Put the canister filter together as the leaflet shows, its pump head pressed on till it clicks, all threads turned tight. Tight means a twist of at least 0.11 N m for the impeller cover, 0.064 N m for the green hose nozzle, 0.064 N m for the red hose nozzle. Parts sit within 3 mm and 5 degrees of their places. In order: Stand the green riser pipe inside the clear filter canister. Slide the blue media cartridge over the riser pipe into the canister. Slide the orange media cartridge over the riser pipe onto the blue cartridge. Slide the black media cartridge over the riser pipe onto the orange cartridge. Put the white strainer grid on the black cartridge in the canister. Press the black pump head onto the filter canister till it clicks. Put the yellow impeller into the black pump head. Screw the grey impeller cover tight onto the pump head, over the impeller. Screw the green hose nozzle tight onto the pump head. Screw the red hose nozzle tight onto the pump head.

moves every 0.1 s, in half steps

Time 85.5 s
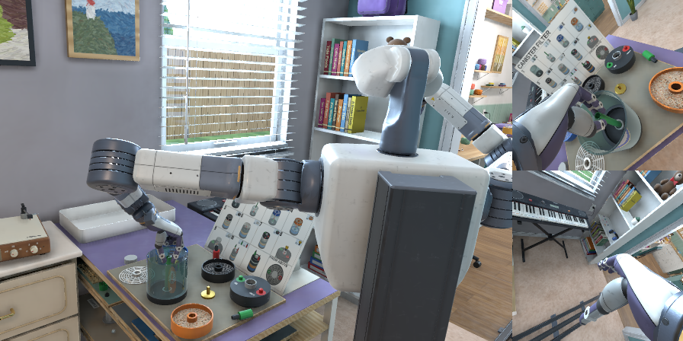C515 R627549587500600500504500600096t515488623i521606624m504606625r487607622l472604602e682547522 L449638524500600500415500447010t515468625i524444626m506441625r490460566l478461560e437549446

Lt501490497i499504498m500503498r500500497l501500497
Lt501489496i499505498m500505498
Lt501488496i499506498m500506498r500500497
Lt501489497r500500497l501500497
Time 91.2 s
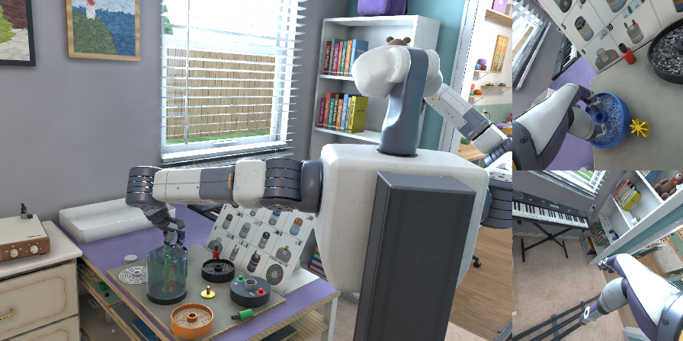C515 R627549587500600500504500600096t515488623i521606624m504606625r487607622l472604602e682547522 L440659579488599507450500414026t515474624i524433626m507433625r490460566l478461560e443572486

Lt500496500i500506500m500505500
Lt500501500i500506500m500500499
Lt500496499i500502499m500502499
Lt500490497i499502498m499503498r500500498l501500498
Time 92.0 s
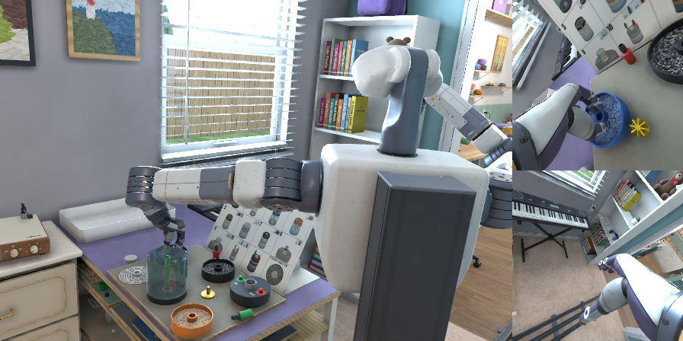C515 R627549587500600500504500600096t515488623i521606624m504606625r487607622l472604602e682547522 L440659579488599507449500414022t516472624i524435625m506435625r490460563l479461557e443572485

L501420490500508500500l500500498
L503394475500514500500m500505498r500500497l500500498
L507382454500518500500
L509382434500518500500t500491497i499504499r500499497l500499498
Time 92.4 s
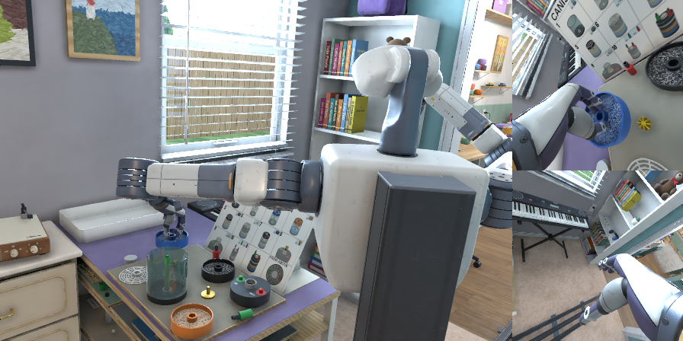C515 R627549587500600500504500600096t515488623i521606624m504606625r487607622l472604602e682547522 L441639574488599508442500418022t516472625i524436625m506435625r490460559l479461554e439563476

L511394418499518498500t500490497m500505498l500499498
L513400410499518498500t500489497i499505499m500506498l500499498
L515420397499520498500r499499499l500499498
L517450382499520498500r499499499
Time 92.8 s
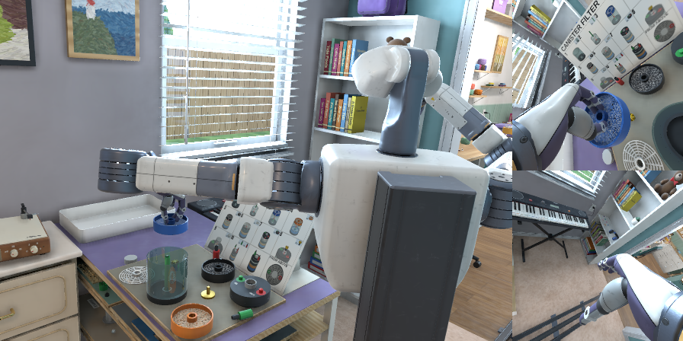C515 R627549587500600500504500600096t515488623i521606624m504606625r487607622l472604602e682547522 L443620557489599510432500426021t515472624i524436625m506435625r490459557l478459552e436553457

L520482371499520498500l500499499e511464391
L519502366499518498500
L517512382499516498500r500499499
L513514403497514499500
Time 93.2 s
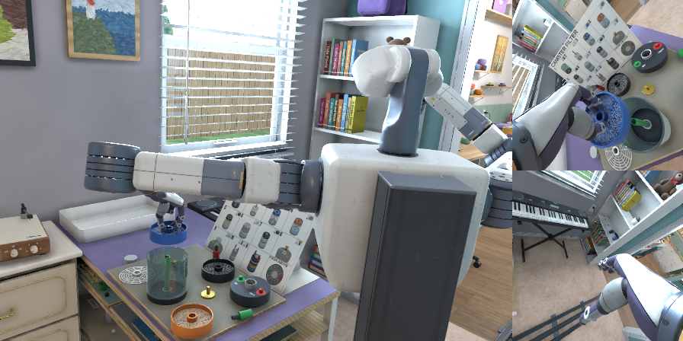C515 R627549587500600500504500600096t515488623i521606624m504606625r487607622l472604602e682547522 L446618531490599511424500435021t515472624i524436625m506435625r490458556l478458551e439546436

L511510437499510498500
L504504472
L500502493
hold
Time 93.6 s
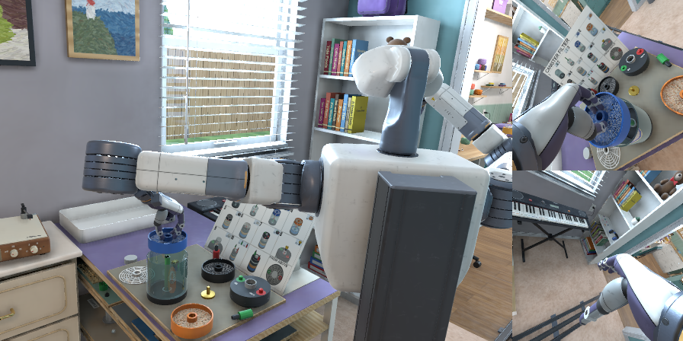C515 R627549587500600500504500600096t515488623i521606624m504606625r487607622l472604602e682547522 L448619523491599511421500439021t515472624i524436625m506435625r490458556l478458551e441545430

L500500500498500501500
L500500500
hold
L501504502
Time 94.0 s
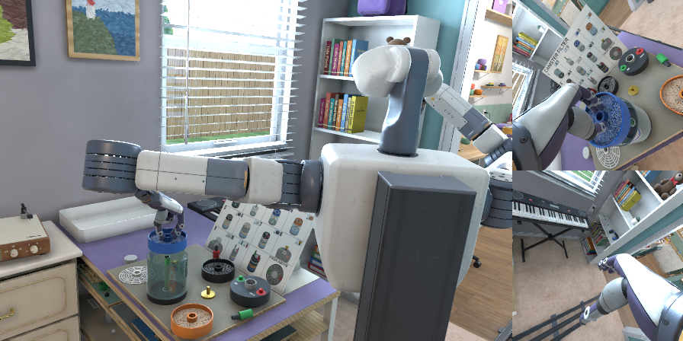C515 R627549587500600500504500600096t515488623i521606624m504606625r487607622l472604602e682547522 L448619523491599511421499439021t515472624i524436625m506435625r490458556l478458551e441545430

L500524500
L500544500
L500550500
L500540500
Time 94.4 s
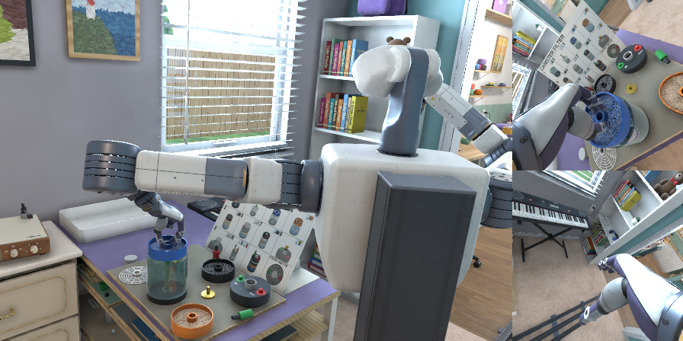C515 R627549587500600500504500600096t515488623i521606624m504606625r487607622l472604602e682547522 L448626523491599511421499439021t515472624i524436625m506435625r490458556l478458551e440546432

L500524500
hold
hold
hold
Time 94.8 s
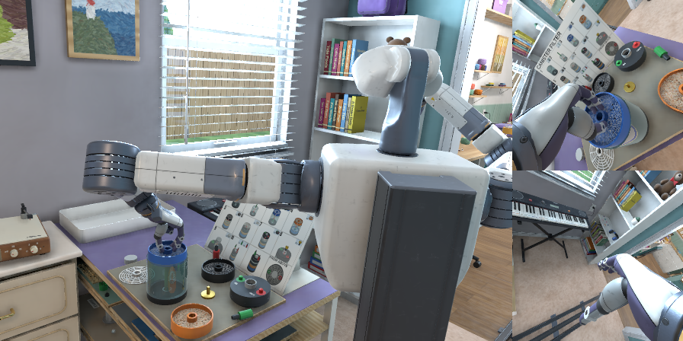C515 R627549587500600500504500600096t515488623i521606624m504606625r487607622l472604602e682547522 L448629523491599511421499439021t515472624i524436625m506435625r490458556l478458551e440547433

L500530500
L500564500
L500588500502500499500
L499590498
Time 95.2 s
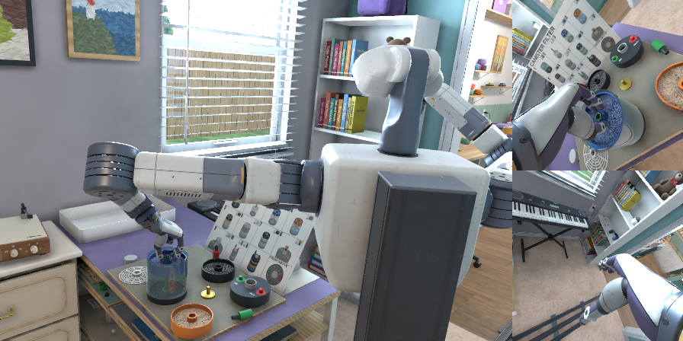C515 R627549587500600500504500600096t515488623i521606624m504606625r487607622l472604602e682547522 L448639523491599511421500439021t515472624i524436625m506435625r490458556l478458551e439549437

L499578498
L500560500
L500540500
L500528500
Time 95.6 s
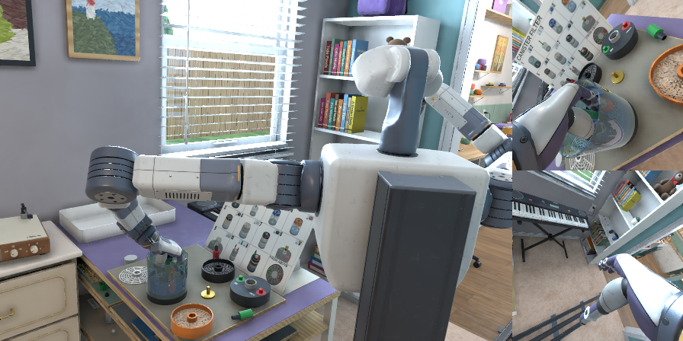C515 R627549587500600500504500600096t515488623i521606624m504606625r487607622l472604602e682547522 L448653523492599511421500438021t515472624i524436625m506435625r490458556l478458551e437553443

L502514499
hold
hold
hold
hold
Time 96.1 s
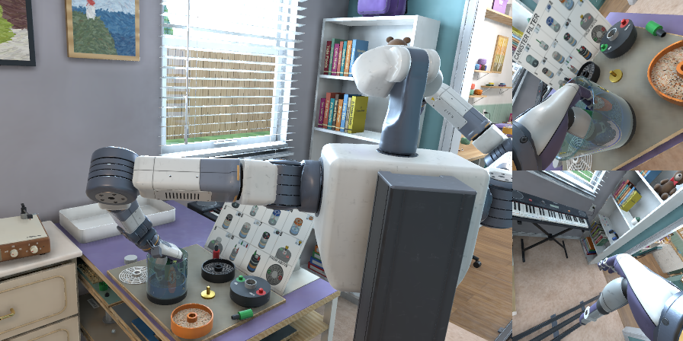C515 R627549587500600500504500600096t515488623i521606624m504606625r487607622l472604602e682547522 L448654523491599511421500438021t515472624i524436625m506435625r490458556l478458551e437553444

Lt500495499i499503500m500503499
L500498500t501500500i500501500m500501500
Lt500502500i500498500m500498500
L500492500t500504500i500495500m500496500
L500472500t500504500m500495500
L500444500t500503500i500496500r500500501l500500501
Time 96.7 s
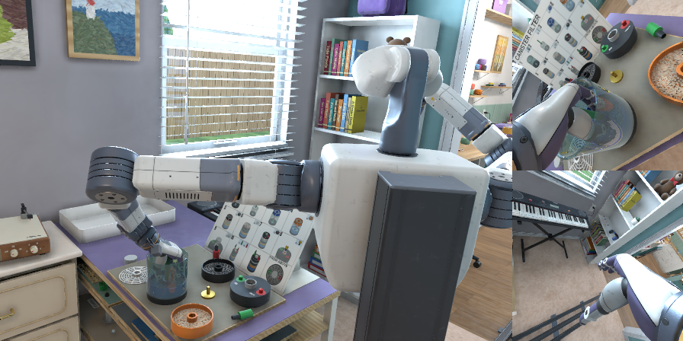C515 R627549587500600500504500600096t515488623i521606624m504606625r487607622l472604602e682547522 L448652523491599511421500438029t515476624i523432626m506431625r490458556l478458551e437553443

L500410500t500501500i500497500r500500503l501502503
L502386496t500504500i500494500m500495500r500501503l501503503
L511380484500502500500m500495500r500502507l501503504
L524394467500504500500l500501505
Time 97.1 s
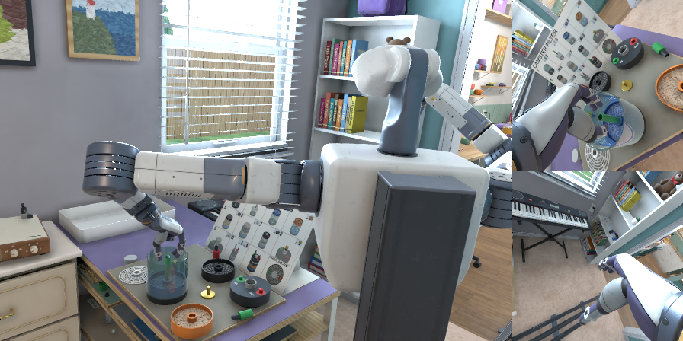C515 R627549587500600500504500600096t515488623i521606624m504606625r487607622l472604602e682547522 L449632522491599512421500439038t515480624i524426626m506427625r490459560l479461554e440547433

L543446436498506501500r500500504
L559506412499508498500r500500502l500499503
L566556404499508498500r500500502
L562580410499506498500
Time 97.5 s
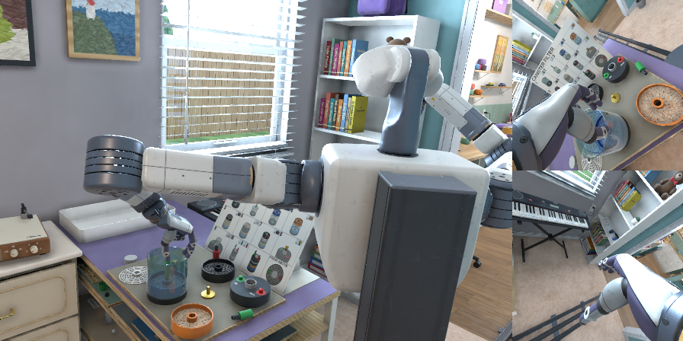C515 R627549587500600500504500600096t515488623i521606624m504606625r487607622l472604602e682547522 L459629507492599512418500443041t515481624i524425626m506425625r490460565l478461559e446542419

L557590416500506500500
L553588421500508500500
L547572431
L537552449499504498500
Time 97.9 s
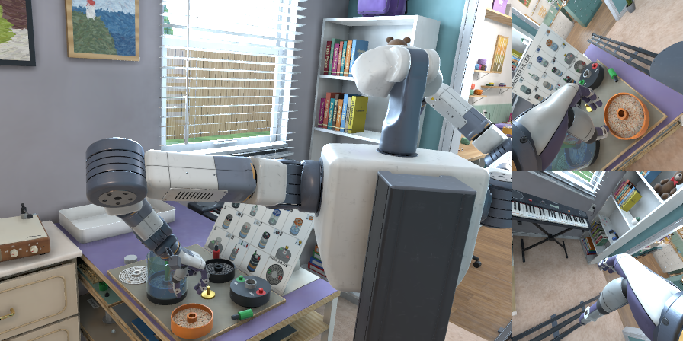C515 R627549587500600500504500600096t515488623i521606624m504606625r487607622l472604602e682547522 L469644492492599512416500446041t515481624i524425626m506425625r490460566l478461559e448543415

L520530471
hold
hold
hold
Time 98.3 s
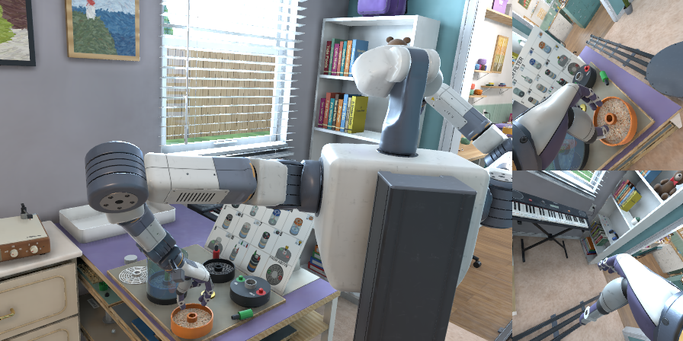C515 R627549587500600500504500600096t515488623i521606624m504606625r487607622l472604602e682547522 L472650487493599512415500447041t515481624i524425626m506425625r490460566l478461559e449545414

hold
L500522500
L500544500t500495500i500506500m500505500
L498550501
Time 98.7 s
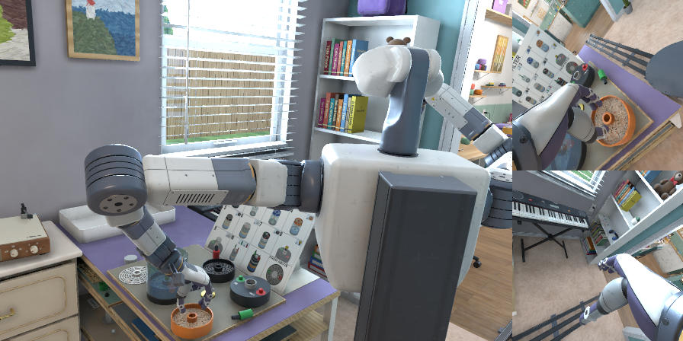C515 R627549587500600500504500600096t515488623i521606624m504606625r487607622l472604602e682547522 L472654487493599512415500447039t515480624i524426626m506426625r490460566l478461559e447547416

L498540501t500495500i500506500m500505500
L500522500t500496500i500506500m500505500
Lt500496500i500506500m500505500
Lt500496500i500506500m500505500
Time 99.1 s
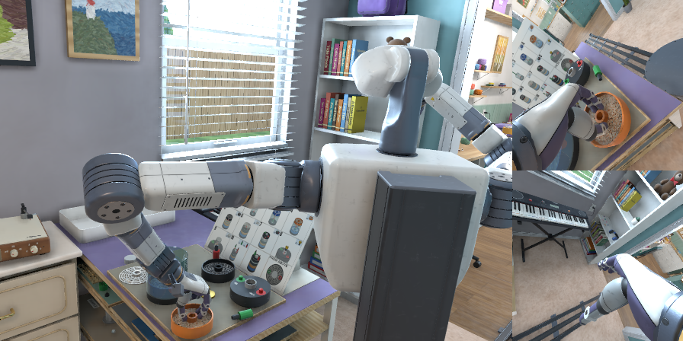C515 R627549587500600500504500600096t515488623i521606624m504606625r487607622l472604602e682547522 L472659487493599512415500447025t515474625i524434626m506433625r490460566l478461559e446551418

L500500500t500495500m500505500
Lt500499499m500501499
Lt500494498i499504498m500502498r500500499
Lt500490497i499506498m500504498r500500497l501500498
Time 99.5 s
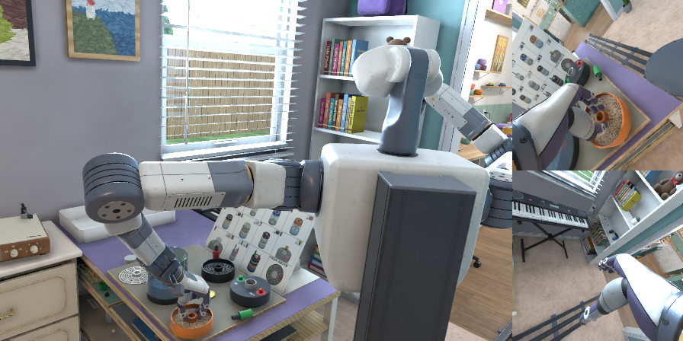C515 R627549587500600500504500600096t515488623i521606624m504606625r487607622l472604602e682547522 L472659487493599512415500447022t515473624i524437626m506435625r490459565l478461559e446551418

Lt501488497i499506498m500505498
Lr500500497l501499497
L500482500i499506498r500500497
L499454503l501500498
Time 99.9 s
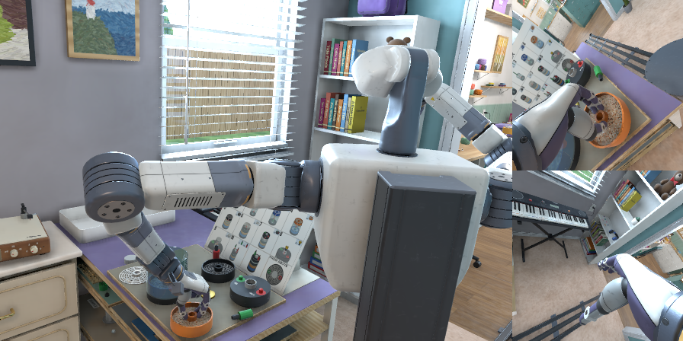C515 R627549587500600500504500600096t515488623i521606624m504606625r487607622l472604602e682547522 L472657487493599512415500447021t515472624i524437625m506435625r490459561l479460556e446550417

L499420505r500500497l500500498
L495392510
L491378515r500499497l500500498
L487374517
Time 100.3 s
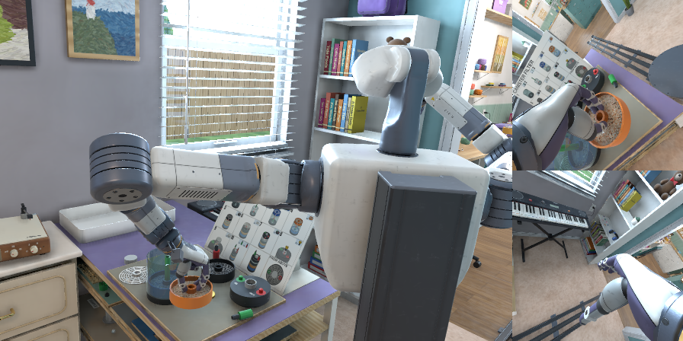C515 R627549587500600500504500600096t515488623i521606624m504606625r487607622l472604602e682547522 L471636490493599512415500447021t515472624i524437625m506435625r490459558l479460553e452540410

L480382529r500499498l500499498
L470396544
L455422568
L441462588r499499499l500499499
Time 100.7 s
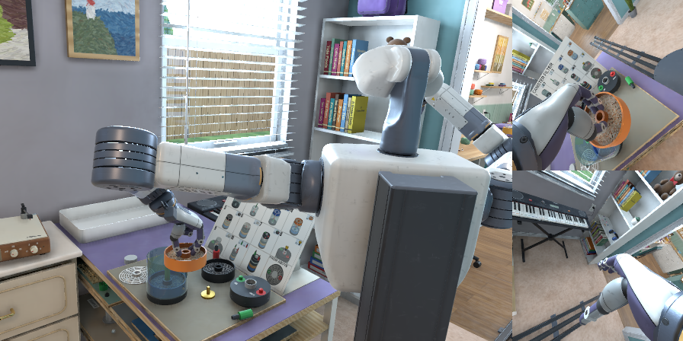C515 R627549587500600500504500600096t515488623i521606624m504606625r487607622l472604602e682547522 L464617500493599512415500447021t515472624i524437625m506435625r490459557l478459552e454535409

L431490603
L430504604
L439510591
L452514571
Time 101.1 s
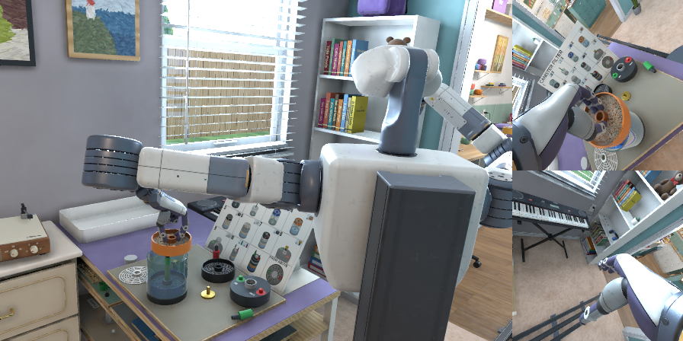C515 R627549587500600500504500600096t515488623i521606624m504606625r487607622l472604602e682547522 L451618519493599511415500447021t515472624i524437625m506435625r490458556l478458551e443542426

L470512544
L486504520
hold
hold
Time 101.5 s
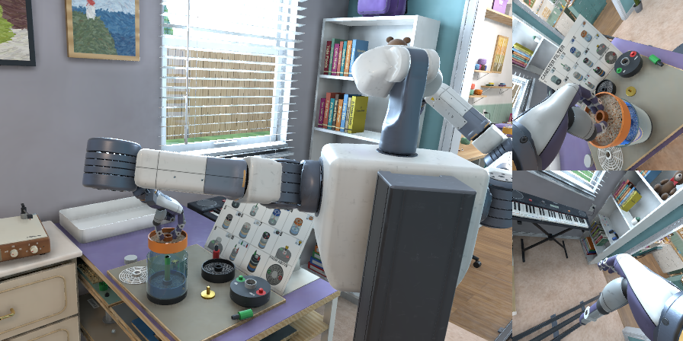C515 R627549587500600500504500600096t515488623i521606624m504606625r487607622l472604602e682547522 L448619523493599511415500447021t515472624i524437625m506435625r490458556l478458551e440544432

hold
hold
L500500500
L500514500
L499536498
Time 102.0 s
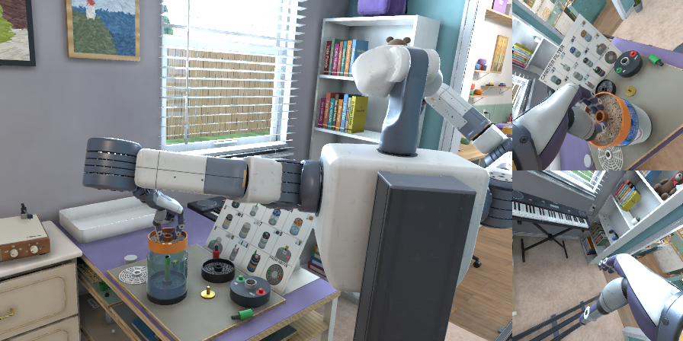C515 R627549587500600500504500600096t515488623i521606624m504606625r487607622l472604602e682547522 L448620523493599512415500447021t515472624i524437625m506435625r490458556l478458551e440544433

L499550498
L500546500498500501500
L500532500
hold
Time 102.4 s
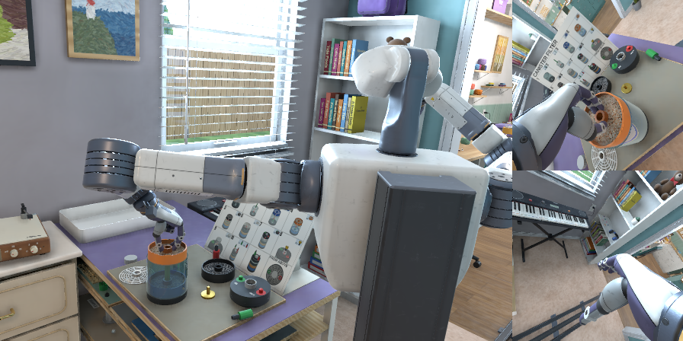C515 R627549587500600500504500600096t515488623i521606624m504606625r487607622l472604602e682547522 L448629523493599511415499447021t515472624i524437625m506435625r490458556l478458551e439546436

hold
hold
hold
L500534500
